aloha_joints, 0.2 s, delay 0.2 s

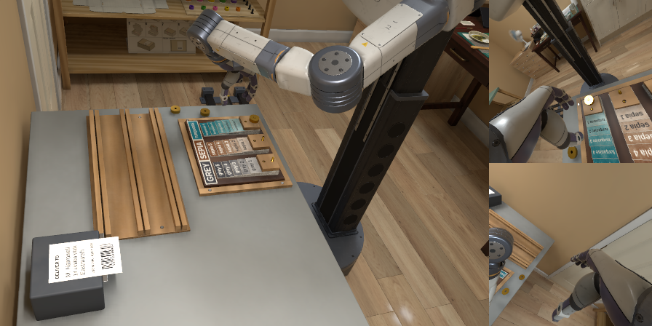R joints 92 41 -79 120 -118 92 -105, 520 -115 358, 0 0 -100, 100 0 0, 96, tips 15 -12 123, 21 106 124, 4 106 125, -13 107 122, -28 104 102. L joints 61 21 -81 81 100 -93 -104, 429 50 88, 0 0 -100, 95 31 0, 56, tips 15 -11 124, 24 -82 125, 6 -82 126, -10 -41 65, -21 -40 58. Torso joints 804. Camera 799 936 731, -33 -67 -67, -94 29 17
[1.067, 0.373, -1.414, 1.420, 1.740, -1.624, -1.814, 0.58, 0.015, -0.011, 0.124, 0.024, -0.082, 0.125, 0.006, -0.082, 0.126, -0.010, -0.041, 0.065, -0.021, -0.040, 0.058, 1.614, 0.722, -1.377, 2.092, -2.063, 1.602, -1.824, 1.00, 0.015, -0.012, 0.123, 0.021, 0.106, 0.124, 0.004, 0.106, 0.125, -0.013, 0.107, 0.122, -0.028, 0.104, 0.102, 0.804]

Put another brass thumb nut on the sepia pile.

[1.014, 0.416, -1.317, 1.388, 1.699, -1.297, -1.343, 0.57, 0.015, -0.011, 0.125, 0.024, -0.082, 0.125, 0.006, -0.083, 0.125, -0.010, -0.040, 0.066, -0.021, -0.040, 0.060, 1.614, 0.722, -1.377, 2.091, -2.063, 1.601, -1.825, 1.00, 0.015, -0.012, 0.123, 0.021, 0.106, 0.124, 0.004, 0.106, 0.125, -0.013, 0.107, 0.122, -0.028, 0.104, 0.102, 0.805]
